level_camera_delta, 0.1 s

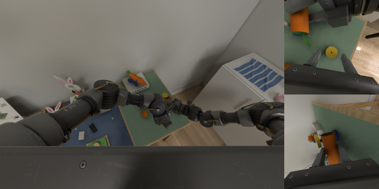R 172 728 380, -69 43 58, 34 90 -27, 40. L 153 734 244, 28 94 19, 58 0 -82, 64. Base. Head 0 58. Camera 769, 0 85 52, 100 0 0

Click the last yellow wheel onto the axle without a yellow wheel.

R500500500500500500499 L504514503500500500500 B500500500
